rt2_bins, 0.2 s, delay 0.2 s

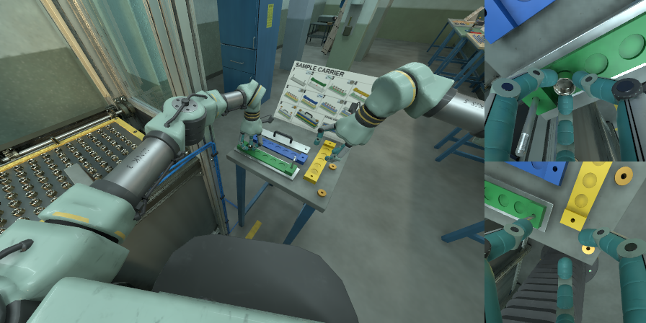R 531 -222 160, 20 18 -96, -60 -76 -27, 48, tips 0 -47 147, 21 12 147, -21 12 147. L 651 50 42, 0 0 -100, -47 -88 0, 20, tips 0 17 146, 16 -8 147, -16 -9 146. Base. Head 8 47. Camera 107 9 531, 67 10 -74, 14 -99 0

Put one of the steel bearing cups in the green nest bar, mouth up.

0 128 128 128 128 128 128 169 128 128 128 128 128 128 128 128 128 128 128 128 128 128 128 246 128 128 128 128 128 128 128 128 128 128 128 128 128 128
